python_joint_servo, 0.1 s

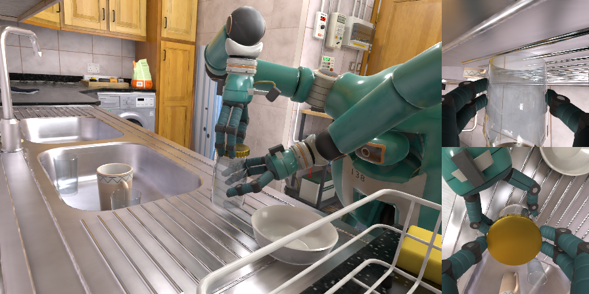R joints 106 63 -59 102 -81 103 -145, 495 -168 264, 0 0 -100, 87 49 0, 64, tips 0 -43 145, 12 38 146, -12 38 146. L joints 131 23 -113 115 -164 63 -146, 490 -167 177, 72 -54 -45, 60 80 0, 67, tips 0 44 145, 12 -40 147, -12 -41 147. Torso joints 411. Camera 895 253 417, -63 -73 -26, -77 64 9
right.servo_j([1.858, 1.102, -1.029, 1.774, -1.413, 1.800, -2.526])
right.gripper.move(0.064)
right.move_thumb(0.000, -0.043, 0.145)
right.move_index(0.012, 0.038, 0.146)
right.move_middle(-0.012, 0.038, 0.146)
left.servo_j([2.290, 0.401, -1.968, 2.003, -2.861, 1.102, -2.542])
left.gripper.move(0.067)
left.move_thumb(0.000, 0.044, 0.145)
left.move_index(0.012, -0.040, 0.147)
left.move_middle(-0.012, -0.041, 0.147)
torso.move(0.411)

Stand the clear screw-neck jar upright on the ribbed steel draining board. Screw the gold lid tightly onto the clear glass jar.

right.servo_j([1.845, 1.099, -1.034, 1.774, -1.424, 1.789, -2.531])
right.gripper.move(0.049)
right.move_thumb(0.000, -0.018, 0.141)
right.move_index(0.012, 0.019, 0.143)
right.move_middle(-0.012, 0.019, 0.143)
left.servo_j([2.291, 0.400, -1.968, 2.003, -2.860, 1.103, -2.542])
left.gripper.move(0.052)
left.move_thumb(0.000, 0.019, 0.141)
left.move_index(0.012, -0.020, 0.144)
left.move_middle(-0.012, -0.020, 0.144)
